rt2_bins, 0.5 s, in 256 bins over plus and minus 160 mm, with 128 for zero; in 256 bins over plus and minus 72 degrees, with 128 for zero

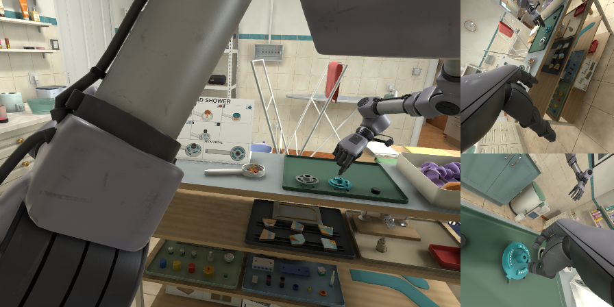R 357 -499 68, 30 14 -94, -15 98 10, 15, tips 15 25 124, 22 68 125, 5 43 74, -11 40 66, -27 38 59. L 379 220 181, 32 -2 -95, -23 97 -10, 96, tips 15 12 123, 26 -105 124, 5 -106 125, -16 -106 122, -40 -102 103. Base. Camera -176 425 459, 75 -57 -33, -59 -80 3

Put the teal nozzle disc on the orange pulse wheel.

0 127 128 105 128 128 135 216 128 128 128 128 128 128 128 128 128 128 128 128 128 128 128 128 128 128 128 128 128 0 128 128 128 128 128 128 128 128 128 128 128 128 128 128 128 128 128 128
